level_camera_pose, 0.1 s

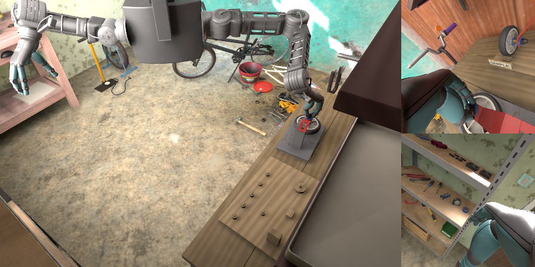R -561 479 757, 12 99 -8, -49 -1 -87, 96, tips 15 -12 123, 21 106 124, 4 106 125, -13 107 122. L 419 769 863, 0 100 0, -92 0 -39, 10, tips 16 -34 124, 24 -57 125, 6 -61 125, -10 -40 62. Base. Camera 882, -4 70 71, 100 6 0
R360620439512599492451499413096t500500500i500500500m500500500r500500500 L605692466500600500408500461010t500500500i500500500m500500500r500500500 B500500500

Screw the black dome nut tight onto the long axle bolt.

L604692466499600499400499509000t501493498i499504499m500503499r500500497
